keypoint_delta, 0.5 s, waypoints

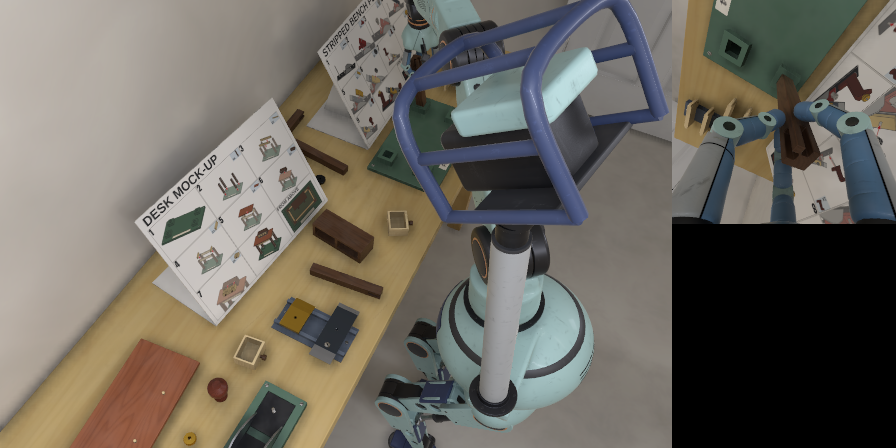R 228 1008 1246, 14 99 6, -88 10 46, 13, tips 0 -7 145, 18 9 146, -15 7 146. Base. Camera 1167, 0 80 59, 100 -1 0

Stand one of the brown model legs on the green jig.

R547504515443506492467498479t500501500i491497497m511499495 B500500500
